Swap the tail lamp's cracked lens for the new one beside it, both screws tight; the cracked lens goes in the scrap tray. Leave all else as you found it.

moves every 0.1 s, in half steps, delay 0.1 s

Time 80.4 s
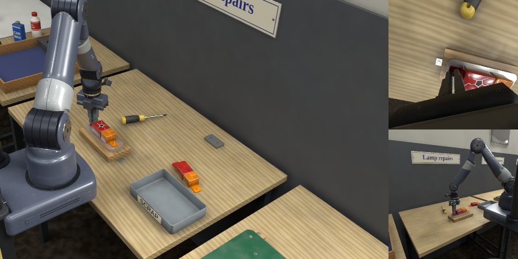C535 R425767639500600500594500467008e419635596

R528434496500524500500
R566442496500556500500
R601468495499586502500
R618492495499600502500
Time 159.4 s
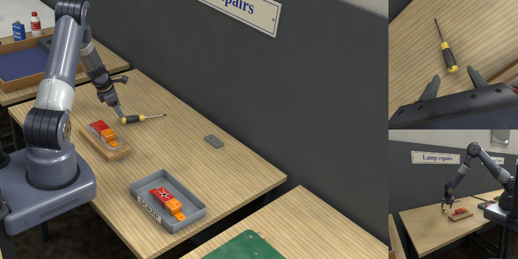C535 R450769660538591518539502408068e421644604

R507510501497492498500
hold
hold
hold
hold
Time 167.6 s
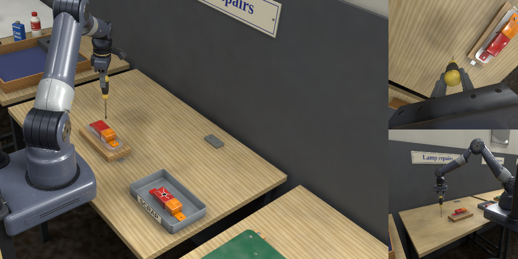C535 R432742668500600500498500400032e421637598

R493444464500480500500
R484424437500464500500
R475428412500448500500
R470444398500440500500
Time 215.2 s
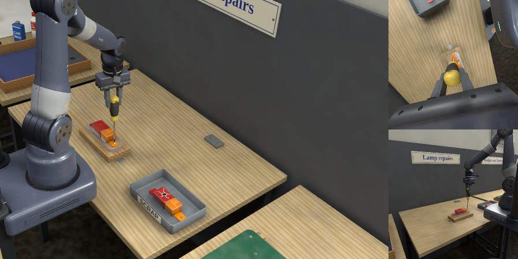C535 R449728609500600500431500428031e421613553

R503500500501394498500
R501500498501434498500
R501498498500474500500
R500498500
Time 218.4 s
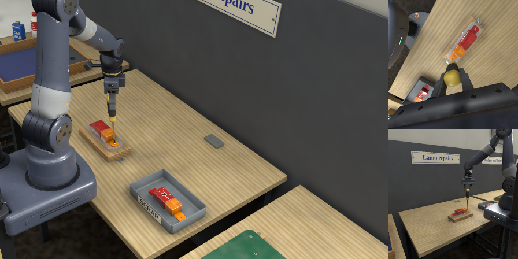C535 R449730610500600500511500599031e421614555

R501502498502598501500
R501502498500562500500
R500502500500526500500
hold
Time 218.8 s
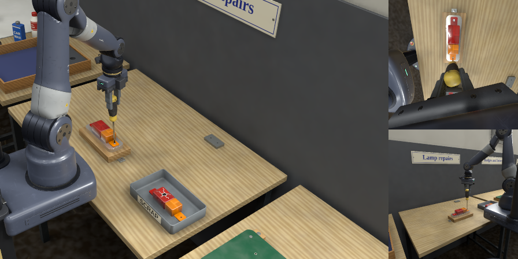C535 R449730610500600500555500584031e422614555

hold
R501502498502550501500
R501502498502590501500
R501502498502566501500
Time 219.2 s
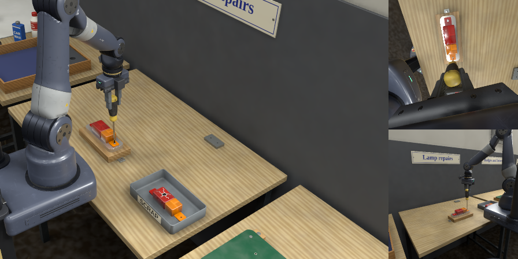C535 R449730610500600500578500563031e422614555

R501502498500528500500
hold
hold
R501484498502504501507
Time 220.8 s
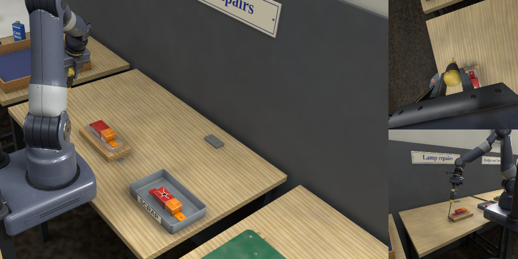C535 R400724643474594522573504569032e413616564

R394534565519488515500
R399534561519490515500
R409538558517492514500
R434550542514494508500
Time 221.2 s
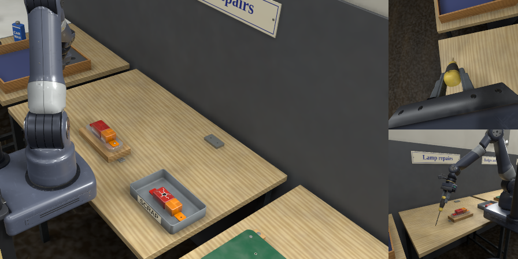C535 R378731657463587532567502574032e407622577

R460562525509496505500
R484566511505498504500
R501566498
R521568483502500501500
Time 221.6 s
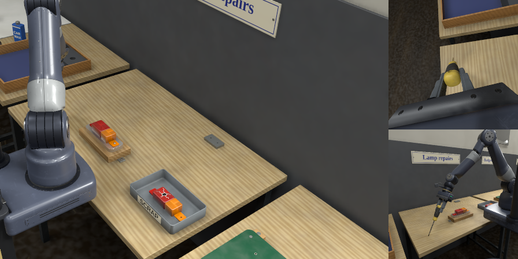C535 R372745661460585534565500576032e404629588

R535568471
R545570462503500502500
R548572458503500502500
R545580462503500502500
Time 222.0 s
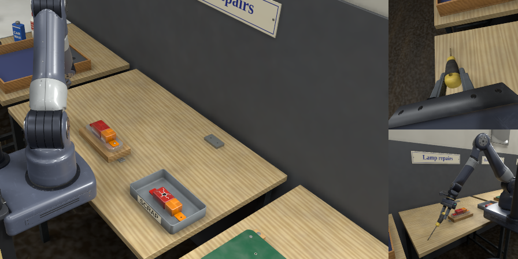C535 R381760653458583536565500576032e408635596

R537586468505500504500
R527584478
R518572486503500502500
R510550490
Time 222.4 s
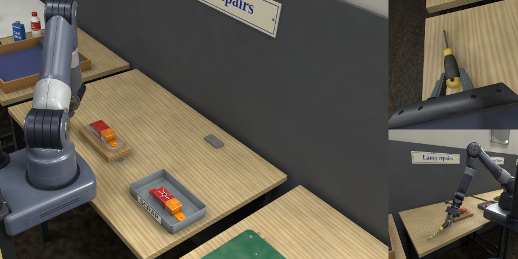C535 R387778648456581538565500576032e412648608

R505528494
R502510497
R501502498
hold
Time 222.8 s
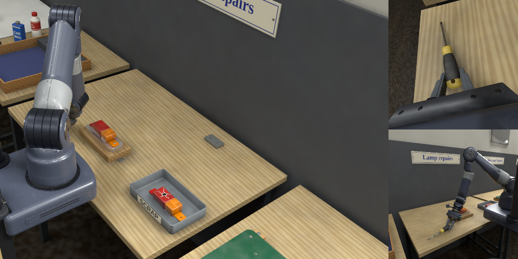C535 R388782648455581538565500576032e413651610

hold
R500500497500500500526
hold
hold
hold
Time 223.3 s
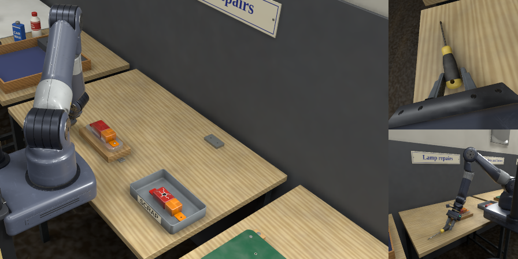C535 R388782648455581538565500576047e413651610

hold
hold
hold
hold
R505488494
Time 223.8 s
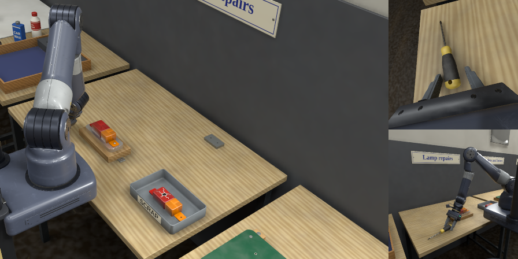C535 R388782648456581538565500576057e413651610

R511476489
R522454482
R528434476
R522416479
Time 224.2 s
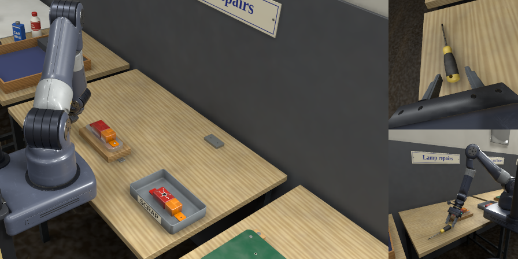C535 R392771644456581538565500576058e416643604

R514400485
R506392492
R504394495
R501420496
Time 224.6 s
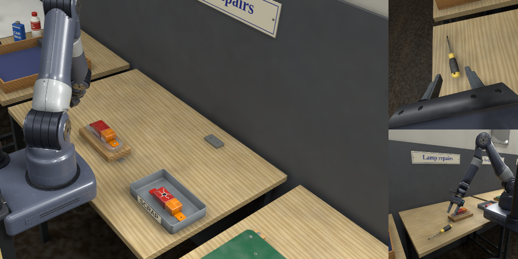C535 R394750642456581538565500576058e416626585

R501450498
R500476500
hold
hold
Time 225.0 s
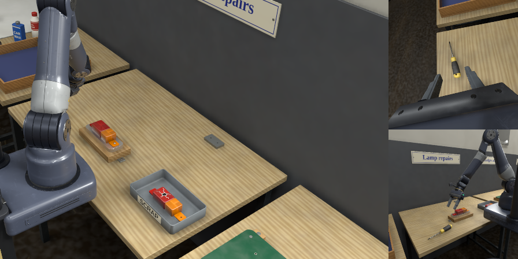C535 R394744642456581538565500576058e416622578

hold
hold
hold
hold
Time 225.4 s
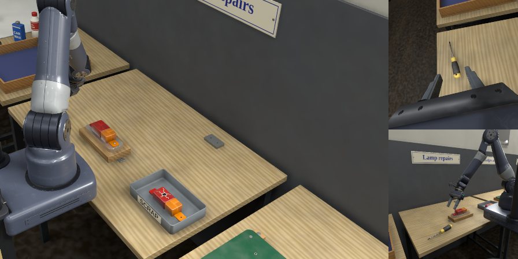C535 R394744642456581538565500576058e416623579

hold
hold
hold
hold
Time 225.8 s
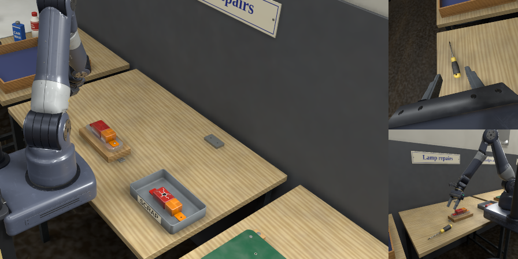C535 R394744642456581538565500576058e416623579

done
